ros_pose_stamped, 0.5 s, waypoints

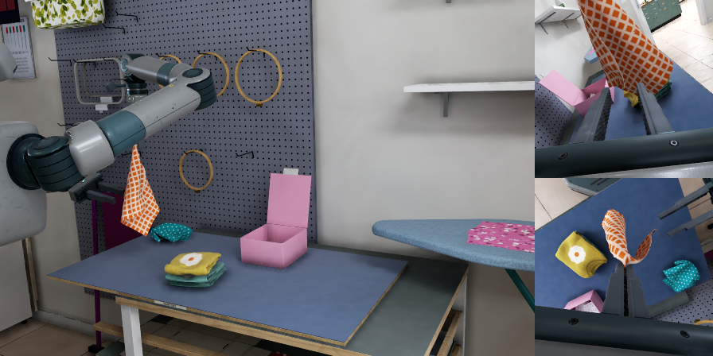R 548 -62 442, 0 1 -100, 59 81 1, 2. L 547 72 257, 4 -99 -16, -94 2 -34, 40. Base. Camera -739 -1284 657, 85 49 -20, 49 -87 -4
right_pose: {position: {x: 0.5476, y: -0.0616, z: 0.4418}, orientation: {x: -0.310, y: -0.951, z: -0.004, w: 0.000}}
right_gripper: {position: 0.0017}
left_pose: {position: {x: 0.5469, y: 0.0720, z: 0.2569}, orientation: {x: 0.449, y: -0.617, z: 0.539, w: 0.358}}
left_gripper: {position: 0.0402}
base: {forward: 0.0000, left: 0.0000, turn_left: 0.000}

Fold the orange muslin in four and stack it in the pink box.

right_pose: {position: {x: 0.5477, y: -0.0615, z: 0.4419}, orientation: {x: -0.310, y: -0.951, z: -0.004, w: 0.000}}
right_gripper: {position: 0.0000}
left_pose: {position: {x: 0.5479, y: 0.0445, z: 0.2544}, orientation: {x: 0.448, y: -0.617, z: 0.539, w: 0.357}}
